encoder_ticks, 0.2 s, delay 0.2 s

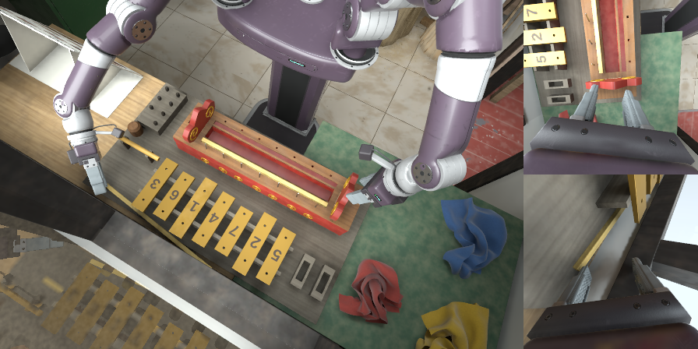R joints 20 74 33 22 74 52 -40, 686 -236 850, 58 59 -56, 20 56 80, 74. L joints 36 26 17 96 16 52 28, 392 369 995, 0 -27 -96, -97 24 -7, 45. Torso joints 729. Base. Camera 716 249 1675, -33 -14 -93, -50 87 5
2276,2886,2426,2296,2886,2640,1598,74,2459,2339,2240,3136,2235,2644,2365,45,729,0,0,2048

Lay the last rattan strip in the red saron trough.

2277,2807,2463,2343,2869,2605,1631,75,2459,2338,2240,3137,2235,2644,2364,45,729,0,0,2048
